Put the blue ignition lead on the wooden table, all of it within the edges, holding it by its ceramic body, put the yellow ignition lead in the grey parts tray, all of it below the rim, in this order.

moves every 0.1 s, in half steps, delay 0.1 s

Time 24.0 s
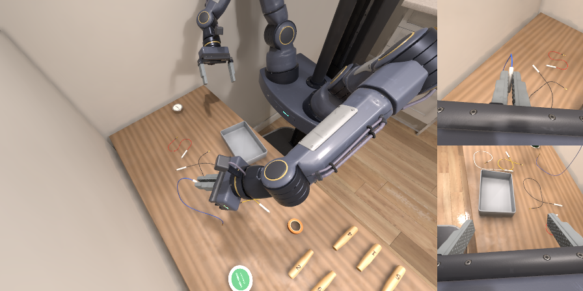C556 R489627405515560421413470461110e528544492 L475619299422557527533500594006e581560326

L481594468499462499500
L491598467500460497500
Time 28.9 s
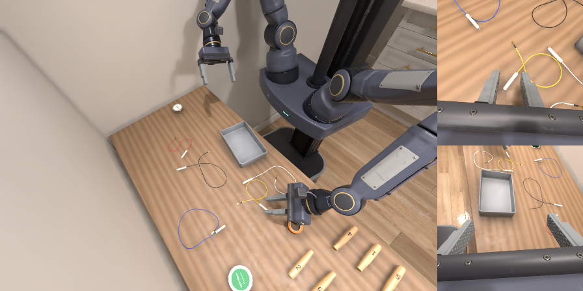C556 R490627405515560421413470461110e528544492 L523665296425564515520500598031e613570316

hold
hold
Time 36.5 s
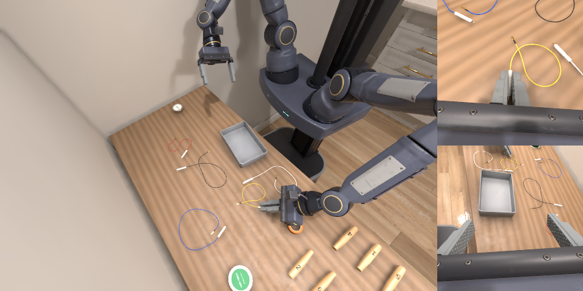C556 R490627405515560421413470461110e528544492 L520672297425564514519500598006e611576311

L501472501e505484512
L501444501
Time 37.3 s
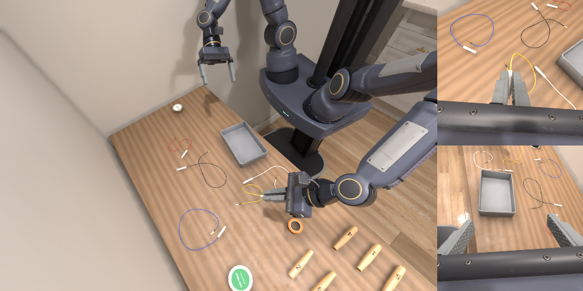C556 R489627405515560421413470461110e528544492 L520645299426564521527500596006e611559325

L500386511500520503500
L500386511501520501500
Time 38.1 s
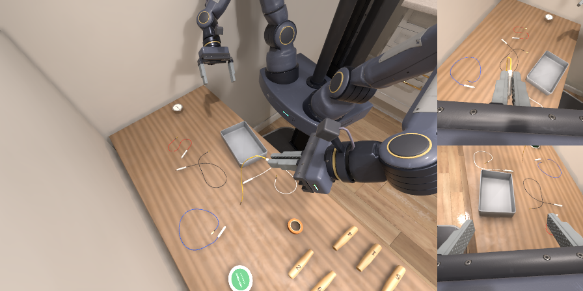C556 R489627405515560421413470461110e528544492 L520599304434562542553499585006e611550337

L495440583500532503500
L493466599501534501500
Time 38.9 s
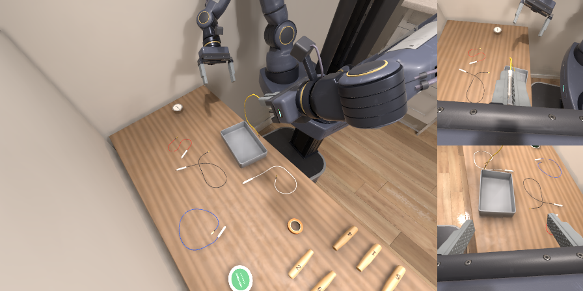C556 R489627405515560421413470461110e528544492 L518585337455561566583500556006e609546342

L503498503500500500500
hold
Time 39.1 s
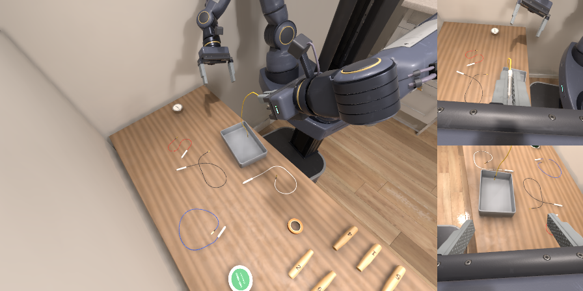C556 R489627405515560421413470461110e528544492 L518585338456561566583500555006e609546342

hold
hold
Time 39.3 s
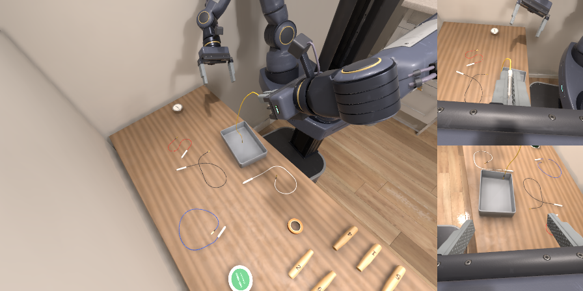C556 R489627405515560421413470461110e528544492 L518585338456561566583500555006e609546342

hold
hold
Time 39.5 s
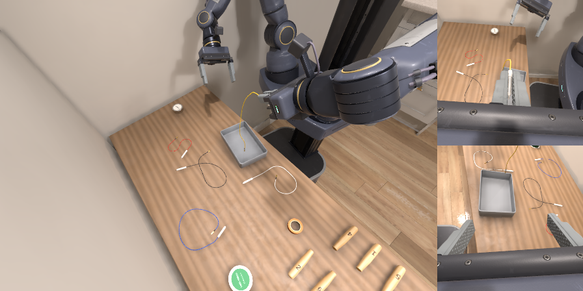C556 R489627405515560421413470461110e528544492 L518585338456561566583500555006e609546342

hold
hold
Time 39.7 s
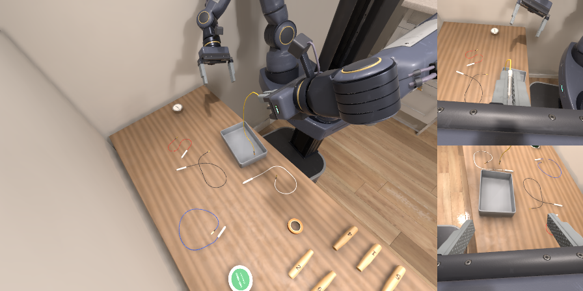C556 R489627405515560421413470461110e528544492 L518585338456561566583500555006e609546342

hold
hold
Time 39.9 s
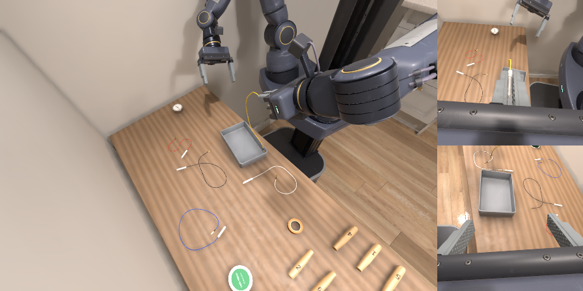C556 R489627405515560421413470461110e528544492 L518585338456561566583500555006e609546342

L501500501
hold
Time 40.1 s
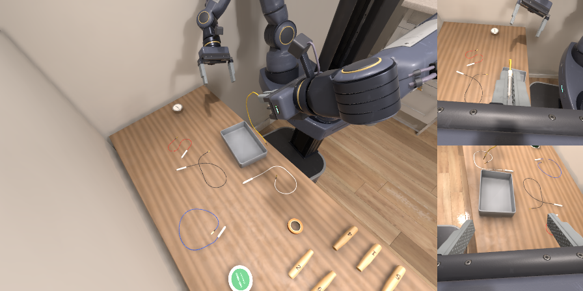C556 R489627405515560421413470461110e528544492 L518585338456561566583500555006e609546342

hold
hold
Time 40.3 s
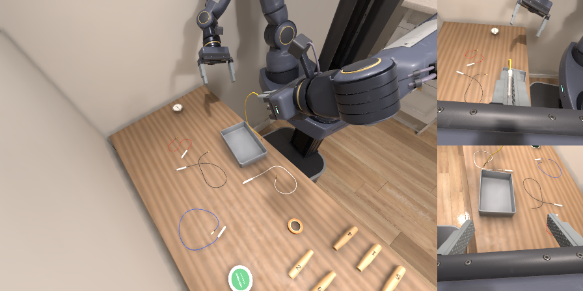C556 R489627405515560421413470461110e528544492 L518585338456561566583500555006e609546342

hold
hold
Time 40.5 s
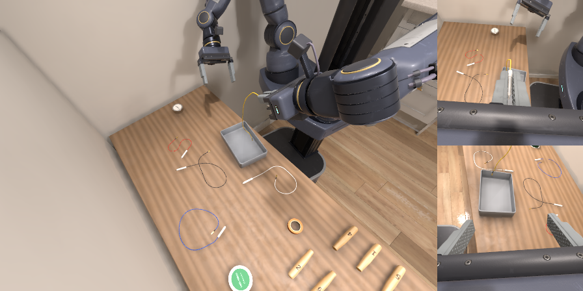C556 R489627405515560421413470461110e528544492 L518585338456561566583500555006e609546342

hold
hold
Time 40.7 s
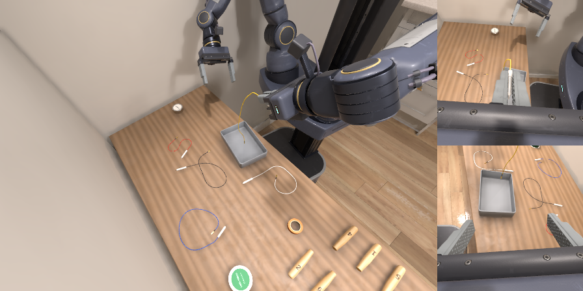C556 R489627405515560421413470461110e528544492 L518585338456561566583500555006e609546342

hold
hold
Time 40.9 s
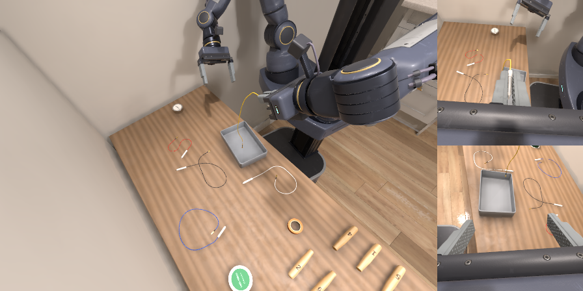C556 R489627405515560421413470461110e528544492 L518585338456561566583500555006e609546342

hold
hold
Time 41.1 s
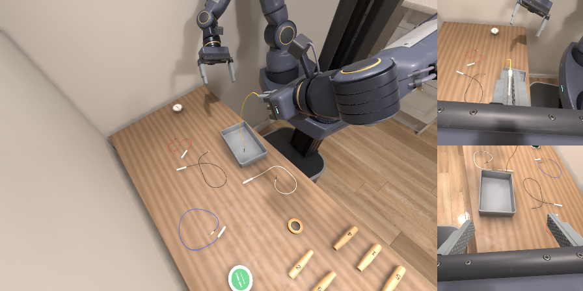C556 R489627405515560421413470461110e528544492 L518585338456561566583500555006e609546342

hold
hold
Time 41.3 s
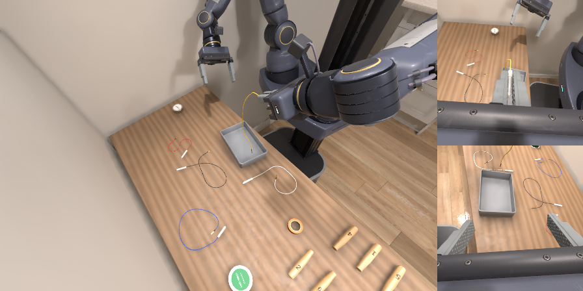C556 R489627405515560421413470461110e528544492 L518585338456561566583500555006e609546342

hold
hold
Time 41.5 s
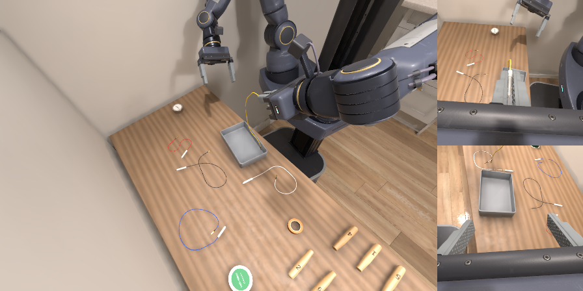C556 R489627405515560421413470461110e528544492 L518585338456561566583500555006e609546342

hold
hold
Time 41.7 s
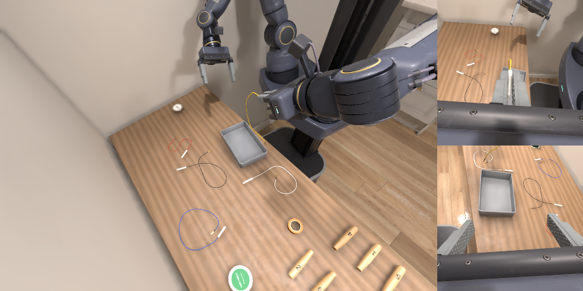C556 R489627405515560421413470461110e528544492 L518585338456561566583500555006e609546342

hold
hold
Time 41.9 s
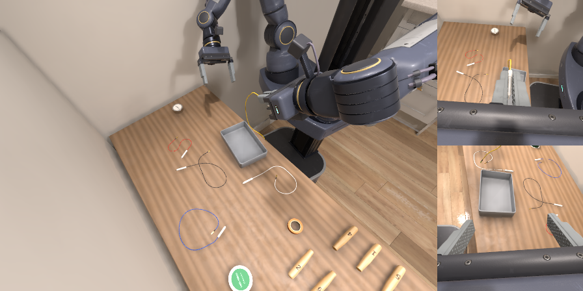C556 R489627405515560421413470461110e528544492 L518585338456561566583500555006e609546342

hold
hold
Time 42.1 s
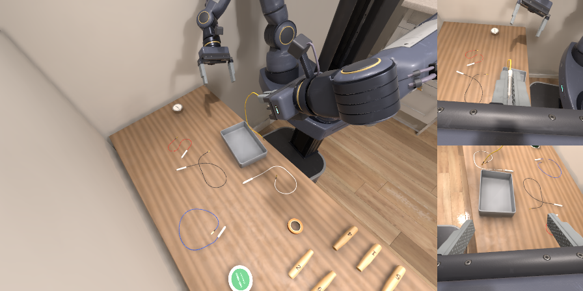C556 R489627405515560421413470461110e528544492 L518585338456561566583500555006e609546342

hold
hold
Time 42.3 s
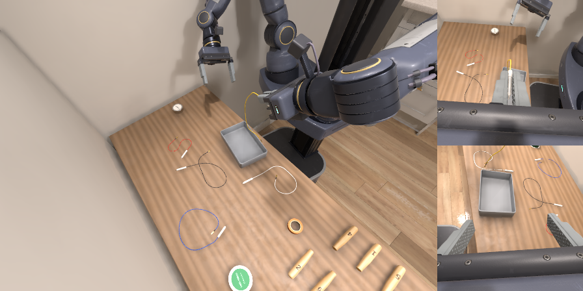C556 R489627405515560421413470461110e528544492 L518585338456561566583500555006e609546342

hold
hold
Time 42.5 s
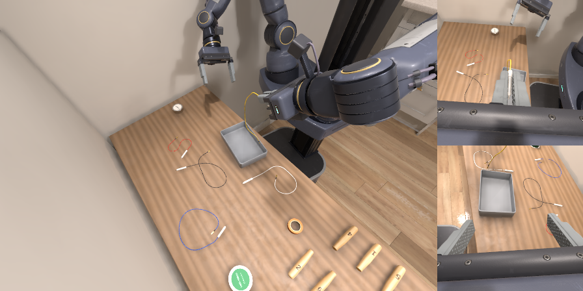C556 R489627405515560421413470461110e528544492 L518585338456561566583500555006e609546342

hold
hold
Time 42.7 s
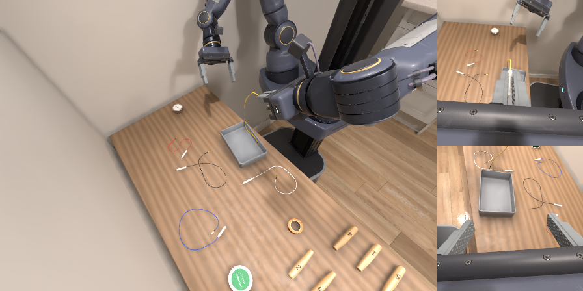C556 R489627405515560421413470461110e528544492 L518585338456561566583500555006e609546342

hold
hold
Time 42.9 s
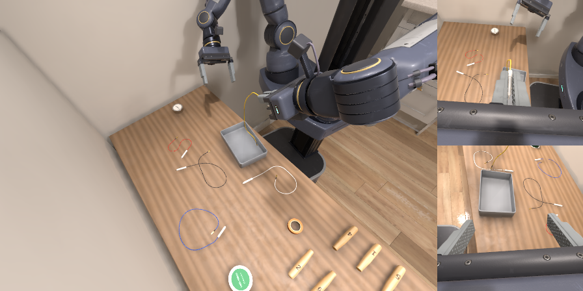C556 R489627405515560421413470461110e528544492 L518585338456561566583500555006e609546342

hold
hold
